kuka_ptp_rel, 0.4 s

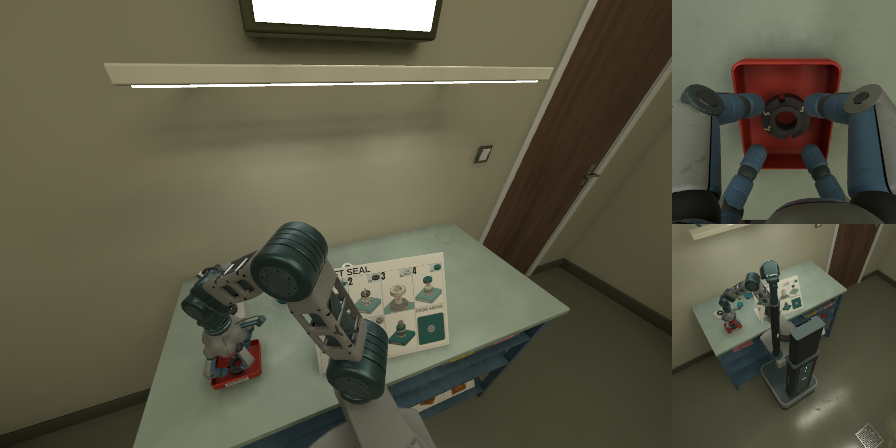R joints -6 -50 19 115 0 45 -78, 422 309 47, 0 0 -100, -70 72 0, 60, tips 0 -39 157, 39 0 157, 0 40 157, -40 0 157. Torso joints 586. Base. Camera 24 135 727, 79 -26 -56, -32 -95 0

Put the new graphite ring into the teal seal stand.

PTP_REL {A1 -0.97, A2 9.36, A3 8.69, A4 -17.79, A5 0.01, A6 9.08, A7 -8.41}
GRIP(63.1)
SET_thumb({thumb_x 0.0, thumb_y -1.2, thumb_z 0.0})
SET_middle({middle_x 0.0, middle_y 1.1, middle_z 0.0})
